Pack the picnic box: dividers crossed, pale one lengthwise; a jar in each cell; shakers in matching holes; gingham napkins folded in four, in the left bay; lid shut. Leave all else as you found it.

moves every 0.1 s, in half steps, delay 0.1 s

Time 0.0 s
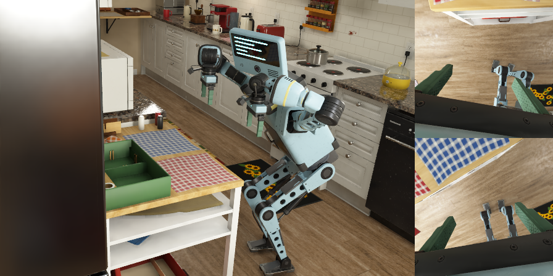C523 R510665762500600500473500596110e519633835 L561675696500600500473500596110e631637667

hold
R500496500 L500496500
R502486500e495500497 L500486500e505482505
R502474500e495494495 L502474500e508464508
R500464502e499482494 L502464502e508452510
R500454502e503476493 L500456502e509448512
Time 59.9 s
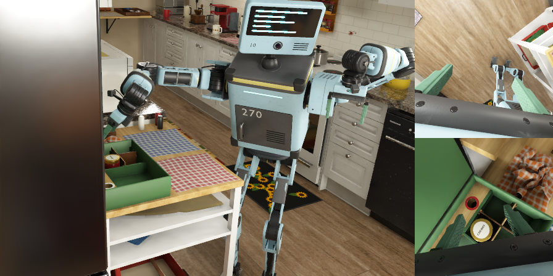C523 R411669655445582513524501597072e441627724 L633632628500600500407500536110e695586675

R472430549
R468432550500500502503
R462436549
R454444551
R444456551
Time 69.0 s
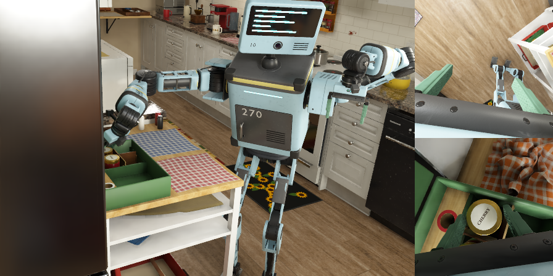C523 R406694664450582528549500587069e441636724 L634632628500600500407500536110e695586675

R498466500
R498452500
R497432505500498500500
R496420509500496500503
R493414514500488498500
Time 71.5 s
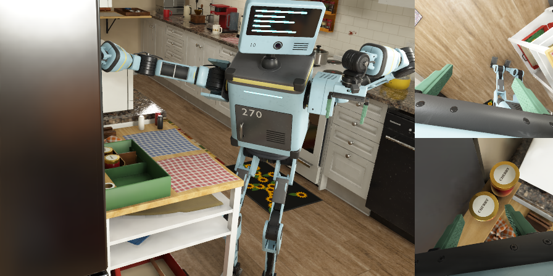C523 R359646708445582514525500597075e436624757 L633632628500600500407500536110e695586675

hold
hold
R500500500
R498502500
R490512502
R482522504
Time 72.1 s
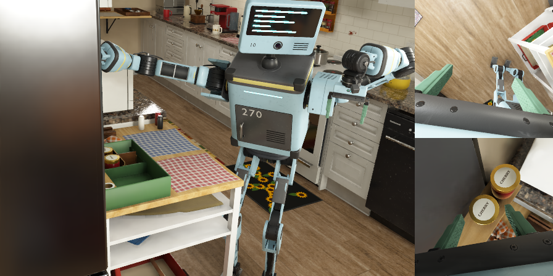C523 R357647708445582514525500597075e436624756 L634632628500600500407500536110e695586675

R479528505500498500500
R480528504
R488516503
hold
hold
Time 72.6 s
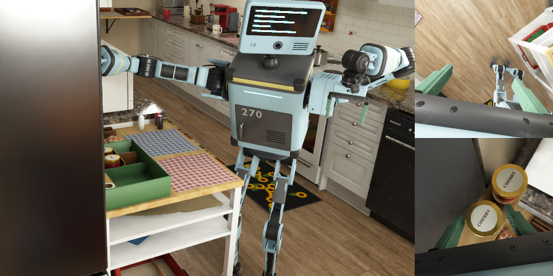C523 R353653709445582514524500597075e436626755 L633632628500600500407501536110e695586675

hold
R500502500500500500460
R500502500500500500460
R500500500500500500460
R500500500500500500490
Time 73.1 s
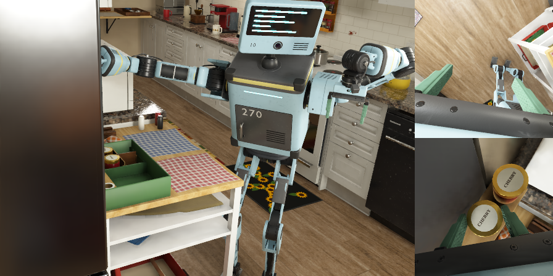C523 R353653709445582514524500597063e436626755 L634632628500600500407500536110e695586675

R500500500500500500490
R500500500500500500490
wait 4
R500496500
R500490500
R504480499
R512472497
R527474494500500502500
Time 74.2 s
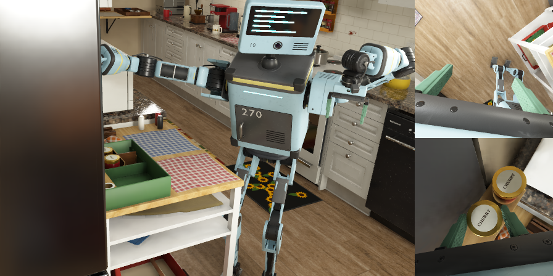C523 R353650709445582514524500597062e436625755 L633632628500600500407501536110e695586675

R544482494
R558492492
R565498490
R570500485
R569502479
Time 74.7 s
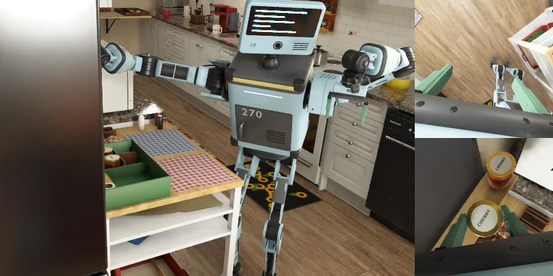C523 R365647707444582514524500597062e436626761 L633632628500600500407500536110e695586675

R566506473500506498500
R565510469500512498500
R564510465502512500500e502490481
R562510464502510500500
R562510464500510500500
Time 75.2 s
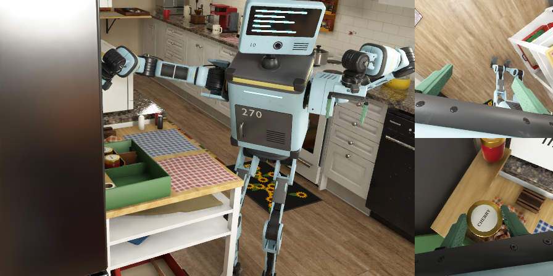C523 R385649699445582518531499595062e436626760 L633632628500600500407501536110e695586675

R562512466500510500500
R562510464500510500500
R562508464500510500500
R564510464500508500500
R562510464500508500500e506482464
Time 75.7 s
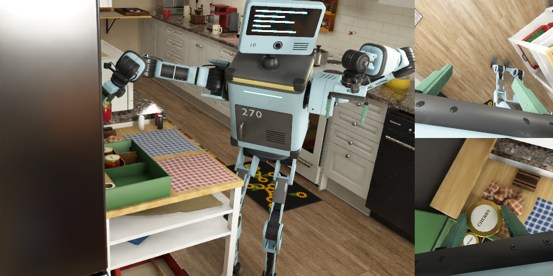C523 R402653689447582523540500592062e436625752 L633632628500600500407501536110e695586675

R562510464500510500500e510466461
R560510464500512500500e510468461
R558518467500510500500e511472459
R554526466500506500500e513470458
R541544473500504500500e510484469
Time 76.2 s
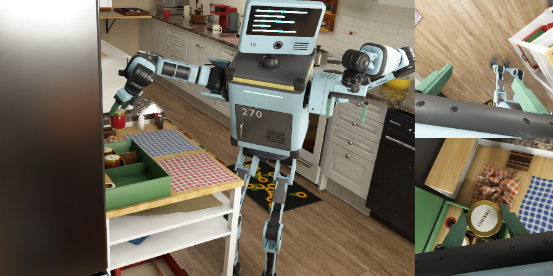C523 R418657679449581528548500588062e438618741 L633632628500600499407501536110e695586675

R525556476e505500476
R513566485
R506568490
R503570495
R502568498
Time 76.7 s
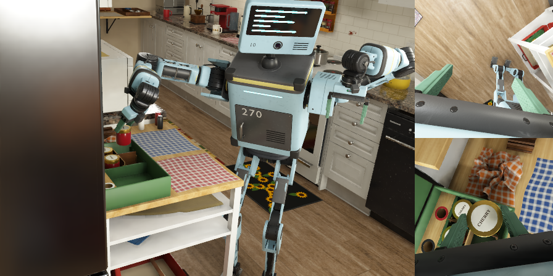C523 R423674674450582529549500587062e439619734 L633632628500600500407501536110e695586675

R500560500
R500552500
R502542500
R502532500
R500520500
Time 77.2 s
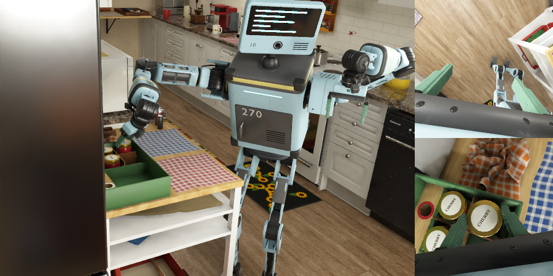C523 R423689674450582528549500587062e439625732 L633632628500600500407500536110e695586675

R500510500
R500504500
hold
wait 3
R502500500
R502504500
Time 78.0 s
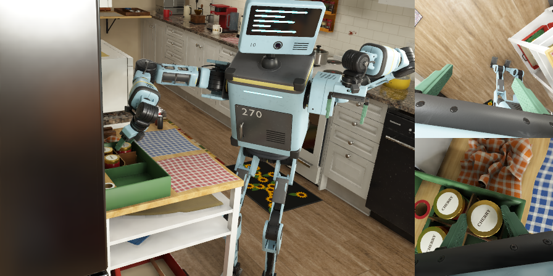C523 R423692674450582528549500587062e439626732 L633632628500600500407500536110e695586675

R500506500
R500506502
R500506502
R500506500
R500506500
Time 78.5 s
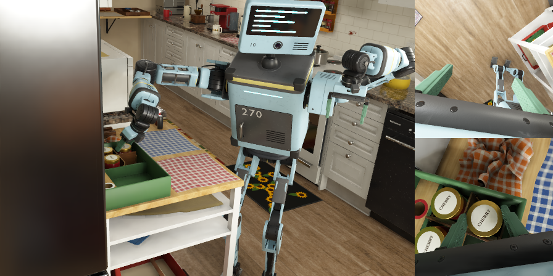C523 R423693674450582528549500587062e439627732 L633632628500600500407500536110e695586675

hold
R500498500
hold
hold
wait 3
R500500500500500500510
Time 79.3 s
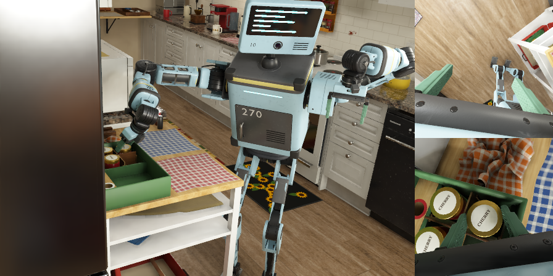C523 R423694674450582528549500587062e439627732 L633632628500600500407500536110e695586675

R500500500500500500507
hold
hold
hold
hold
R500494500
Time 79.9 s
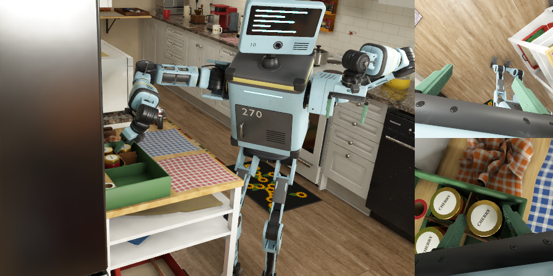C523 R423694674450582528549500587068e439627732 L634632628500600500407500536110e695586675

R500482500
R500464500
R500448502
R497428505500498500500
R494416510502492500503
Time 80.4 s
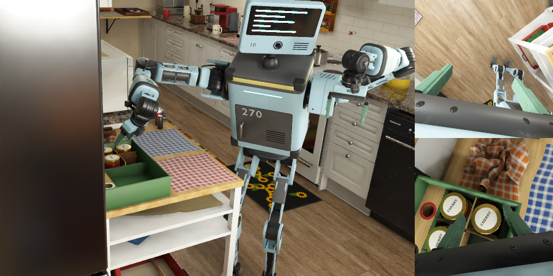C523 R423684674450582528549500587069e439625733 L634632628500600500407500536110e695586675

R489410515502486500500
R487410517500482500500
R486410519500480500500e499472541
R482410520500482500503
R473418526500484500500
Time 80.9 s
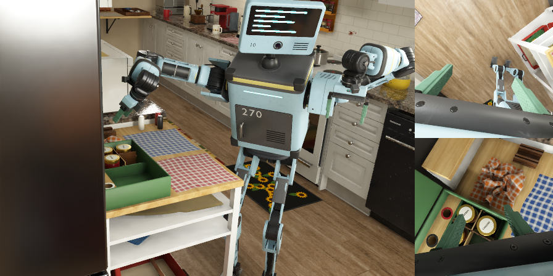C523 R420660678446582520535500594075e438618743 L633632628500600500407500536110e695586675

R458430534500484500500
R442448541500488500500
R430468546500494500500
R425484549
R423494550
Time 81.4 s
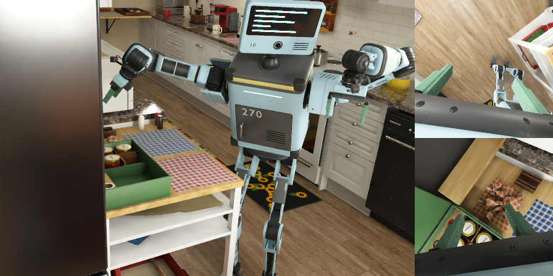C523 R406645689445582514525500597075e437618755 L634632628500600500407500536110e695586675

R421500552
R421500552
R421500550
R420500548
R421500550
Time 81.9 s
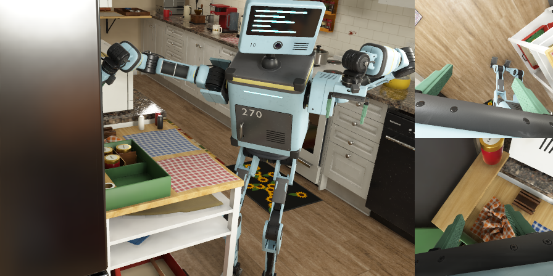C523 R384644703445582514525500597075e437624765 L634632628500600500407500536110e695586675

R423500552
R421500550
R420500548
R420502546
R422504544
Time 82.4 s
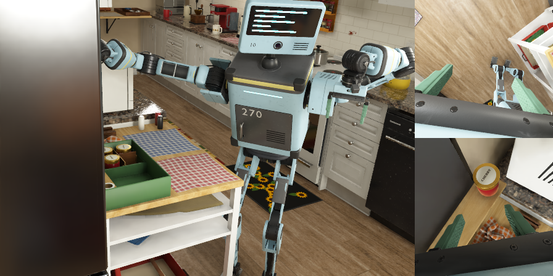C523 R362645718445582514525500597075e437626767 L634632628500600499407500536110e695586675

R434506533
R446506524
R464504514
R479502507
R490502502
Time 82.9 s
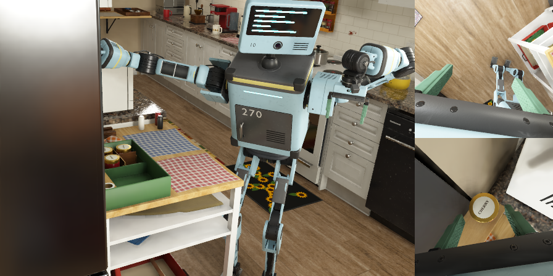C523 R348646725445582514525500597075e437624763 L633632628500600500407500536110e695586675

hold
hold
hold
hold
R492512502
R482524504
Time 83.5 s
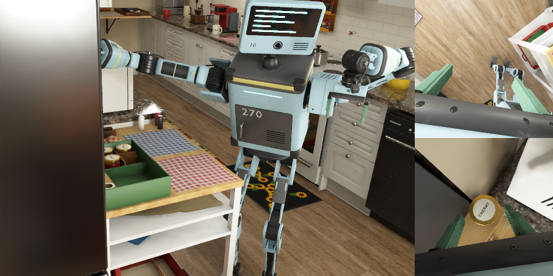C523 R347647726444582514525500597075e437624762 L634632628500600500407500536110e695586675

R479528505
R480526504
R488516503
hold
hold
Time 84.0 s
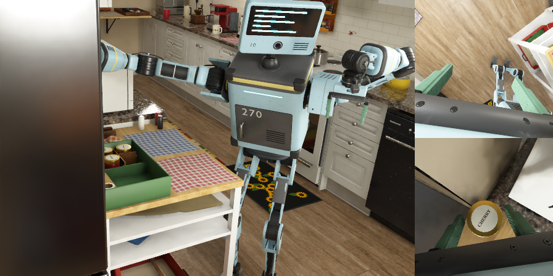C523 R342652727444582514525500597075e436625760 L634632628500600500407500536110e695586675

hold
R500500500500500500460
R500500500500500500460
R500500500500500500460
R500500500500500500460
R500500500500500500490
R500500500500500500490
R500500500500500500490
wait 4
R500496500
R502490500
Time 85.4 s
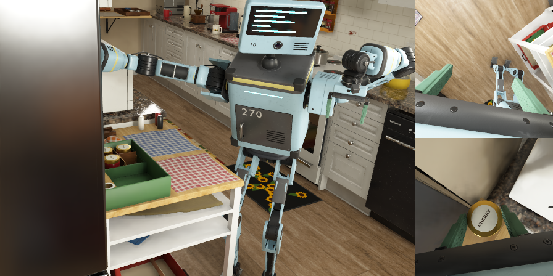C523 R342652727444582514525500597061e436625760 L634632628500600500407500536110e695586675

R506480499
R512474497e501486504
R530476496
R547484492
R559494491
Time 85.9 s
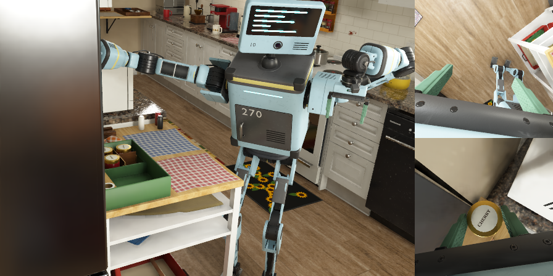C523 R346648726444582514525500597061e437623762 L633632628500600499407500536110e695586675

R569498487
R571500480
R568500473
R564504464
R560506454
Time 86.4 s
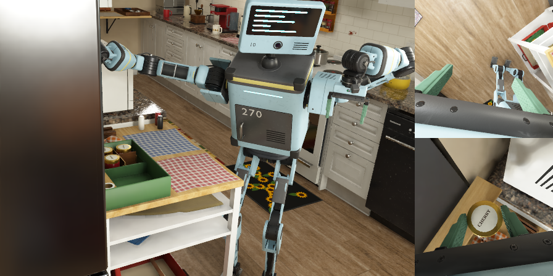C523 R361647722444582514525500597061e438629772 L633632628500600500407501536110e695586675

R557506451
R557506451
R557506451
R557506451
R557506451
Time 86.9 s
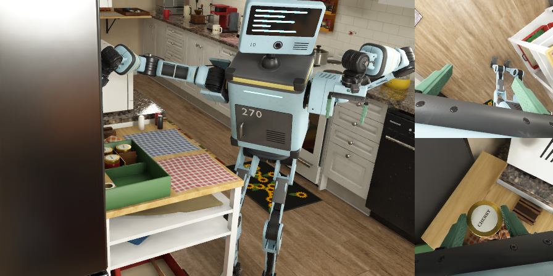C523 R379650708444582514525500597061e437628769 L633632628500600500407501536110e695586675

R555506451
R555506451
R557506451e501478467
R554504449
R555504451
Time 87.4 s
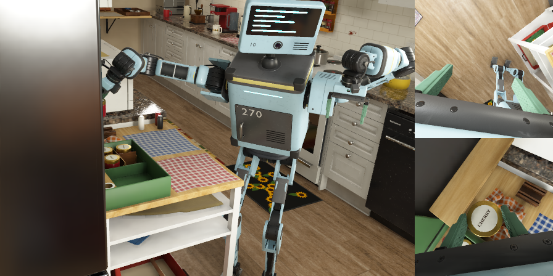C523 R394652694444582514525500597061e437624761 L633632628500600500407501536110e695586675

R557506451
R555506451
R555506451
R555506451
R555506451
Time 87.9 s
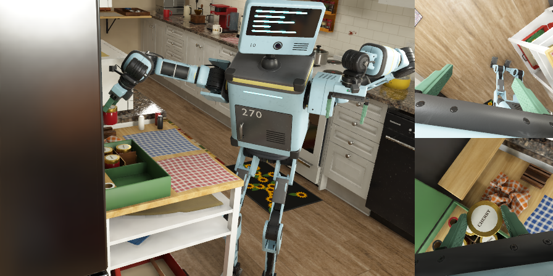C523 R409654681444582514525500597061e437620749 L633632628500600499407501536110e695586675

R555506451
R555506451e514478450
R557506451e519468447
R555510451e521468448
R551520454e519484449
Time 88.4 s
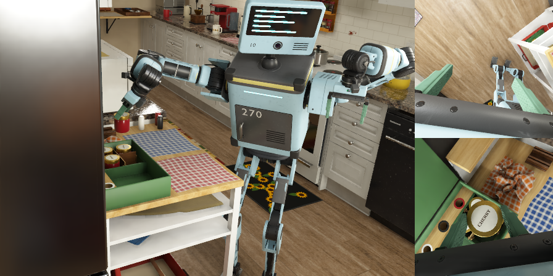C523 R424656667445582515525500597061e440615735 L633632628500600499407501536110e695586675

R539538463e514502454
R527556472
R514566481
R508570488
R503570495
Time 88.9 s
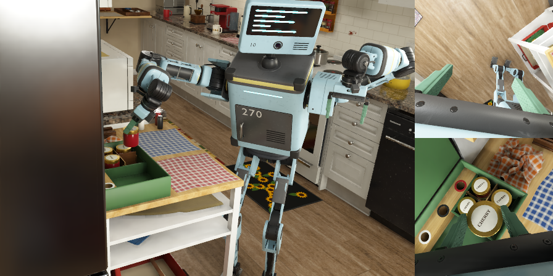C523 R433668658445582514525500597061e443616724 L633632628500600500407501536110e695586675

R502570500
R500564500
R500554500
R500542500
R502532500
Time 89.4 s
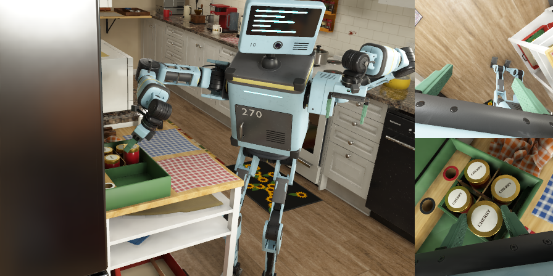C523 R434686657445582514525500597061e443623721 L633632628500600500407500536110e695586675

R502520500
R500512502e502496498
R500504500e502494498
hold
hold
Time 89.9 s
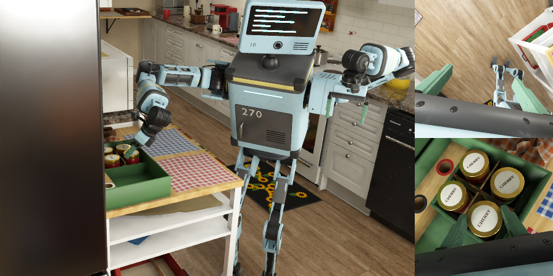C523 R434692657445582514525500597061e443625720 L633632628500600500407500536110e695586675

hold
hold
R500500502
R500502502
R500504500
R500506500
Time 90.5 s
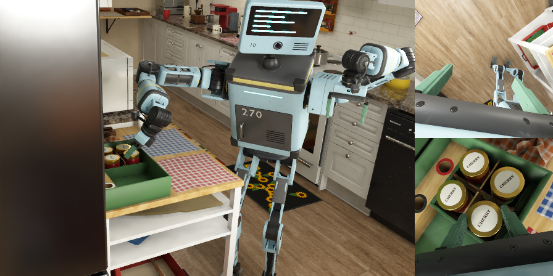C523 R434692657445582514525500597061e443625720 L633632628500600500407500536110e695586675

R502508500
R502506500
R500504500
R500498500
hold
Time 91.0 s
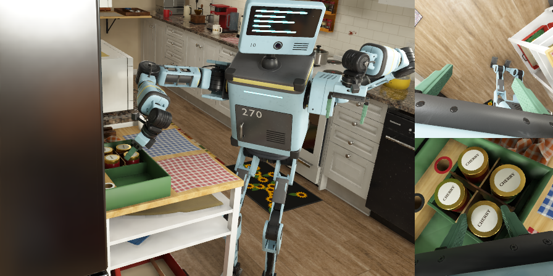C523 R434694657445582514525500597061e443626720 L634632628500600499407500536110e695586675

hold
hold
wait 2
R500500500500500500510
R500500500500500500508
hold
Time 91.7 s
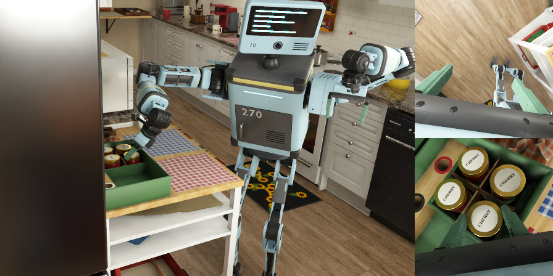C523 R434694657445582514525500597070e443626720 L634632628500600500407500536110e695586675

hold
hold
hold
hold
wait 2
R500488500
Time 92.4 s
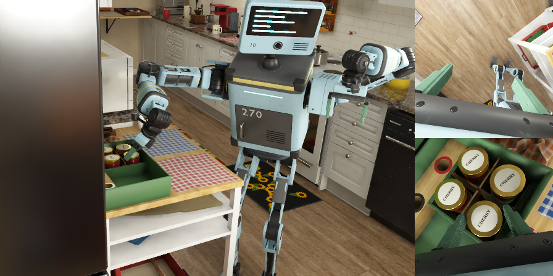C523 R434694657445582514525500597069e443626720 L634632628500600500407500536110e695586675

R500472502
R501450506
R505432515500500498493
R511430530499500496500
R514442544499500494493
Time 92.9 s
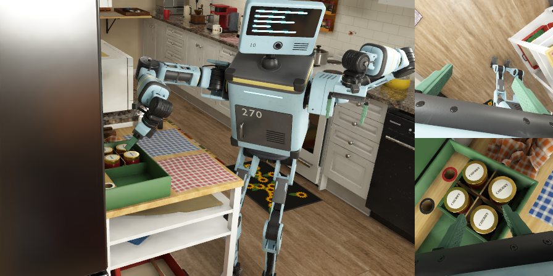C523 R435681659445583514524500597062e442622723 L634632628500600500407500536110e695586675

R512460538499500494500
R508476525499500496500
R505490511502500498500
hold
R500500500
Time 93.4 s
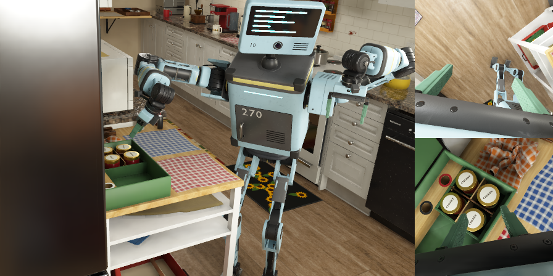C523 R437674667448585513524500597060e440619732 L634632628500600500407500536110e695586675

hold
hold
B502503496
B505509490
B509515483
B513521477
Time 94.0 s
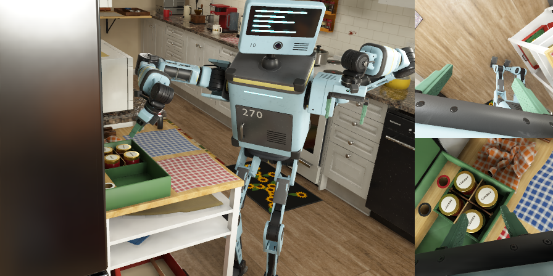C523 R437674668449585514526500597060e441619732 L633632627500600499407501537110e695586672

B516526472
B518529467
B520532464
B521533462
B521534461
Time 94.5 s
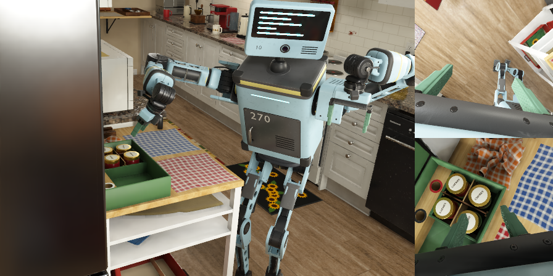C523 R439674670451585519536500593060e450619734 L629632607500600499412501547110e696586646

R500500498 B521533462
B520531465
B517528468
B515524472
B512520477
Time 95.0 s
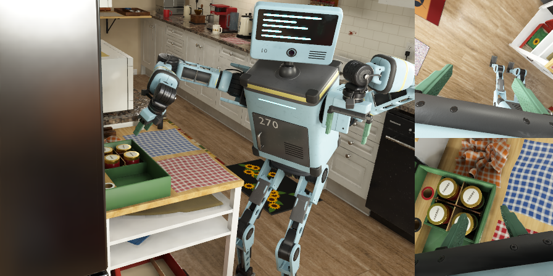C523 R442674673454585527550499587060e462619736 L621632583500600500420500560110e693586614

B508514484
B505508491
hold
hold
hold
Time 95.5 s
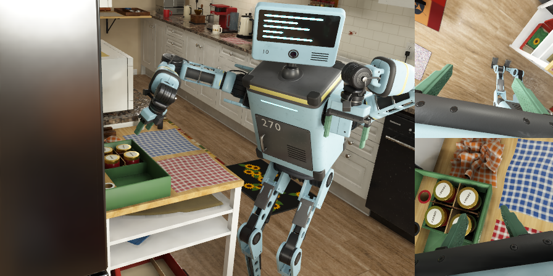C523 R443674674455585529553500585060e466619736 L618632577500600500423500563110e691586602

hold
hold
hold
hold
R500502508
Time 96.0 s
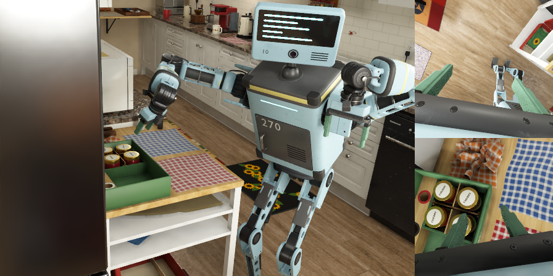C523 R443674675455585529553500585060e466619736 L618632577500600499423500563110e691586602

R500502518500502500497
R499504535500504500500
R499506553500504498500
R498510574500506498500
R497512589498508498497
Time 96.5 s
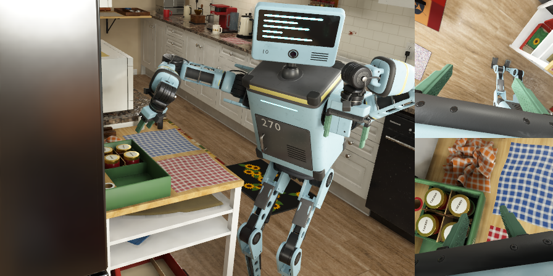C523 R443675684457585529556499583057e467621743 L618632577500600500423500563110e691586602

R498512595498508498500
R498510595500508498500
R498512595500510498500
R498512595500510500496
R500512594500508500500
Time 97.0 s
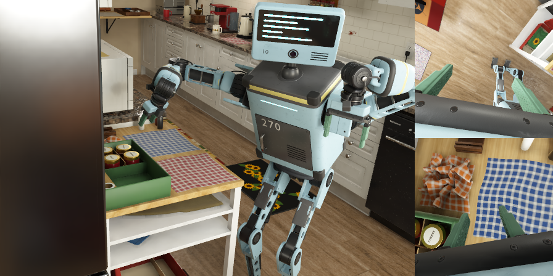C523 R443678710460586531562500578050e473629767 L618632577500600500423500563110e691586602

R504514593500508498500
R510516594500510498500
R516518593500512500500e560548569
R520520592502514500500e561542564
R524524589502514500497e564524560
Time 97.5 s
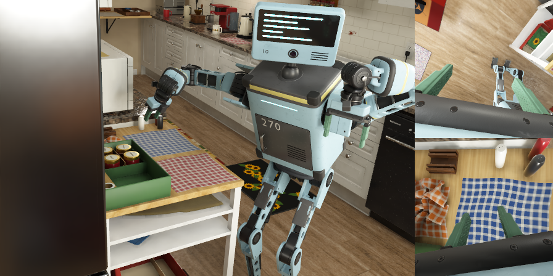C523 R446682736464587534569501572050e487641788 L618632577500600499423500563110e691586602

R526524591502512500500e571502560
R526520591500512500500e576486559 Le500500500
R526520591500514500500e577474551
R523520587500514500500e573462543
R520516573500510500500e567470536
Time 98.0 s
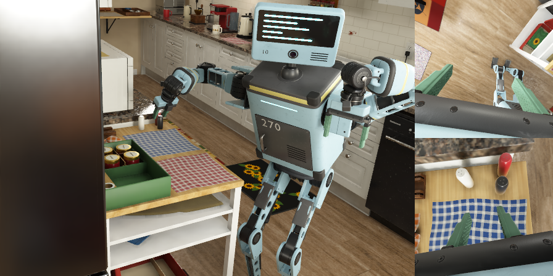C523 R453688760469587539578500563047e508641804 L618632577500600500423500563110e691586602

R517514558500508500500e555486527
R511510539500506500500e536496517
R505506523e520500508
R502504510
hold
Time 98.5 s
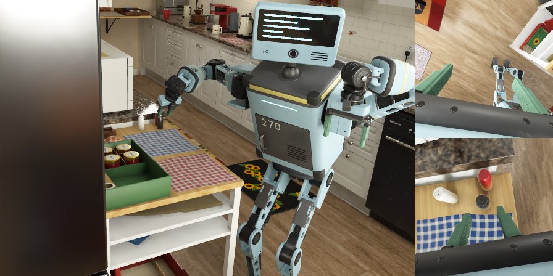C523 R456691772471587540581500559047e520637810 L618632577500600499423500563110e691586602

hold
R498502502
R495506507
R489514515500502500500
R484520520
R484522520
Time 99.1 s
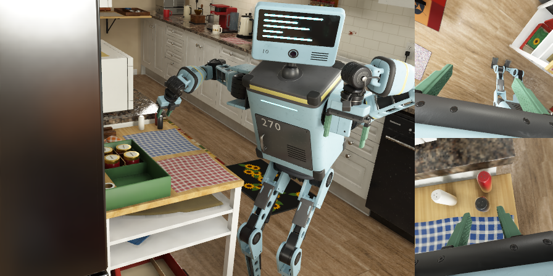C523 R455693774471587541581500558047e521637810 L618632577500600499423500563110e691586602

R484522520
R487516515
R492508508e502506502
R497504503
hold
